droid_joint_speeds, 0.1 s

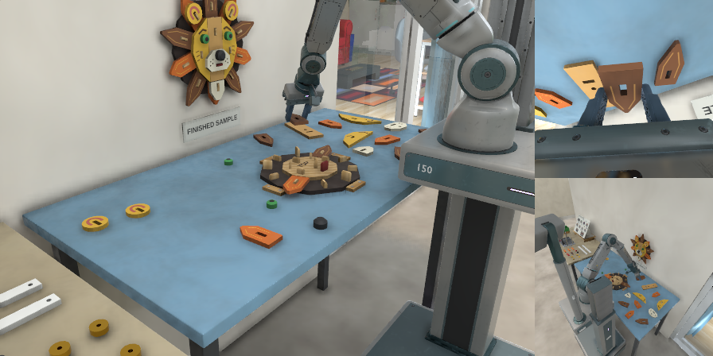R joints 76 41 -22 114 -36 1 -112, -28 -558 906, -26 -43 -86, 85 -52 0, 45. Torso joints 571. Base. Camera 1118 275 1302, -71 -59 -39, -64 77 -1

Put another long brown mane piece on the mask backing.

[-0.78, -0.12, -0.33, 0.43, -0.13, -0.43, -0.10, 0.68, 0.000, 0.000, 0.000, 0.00]
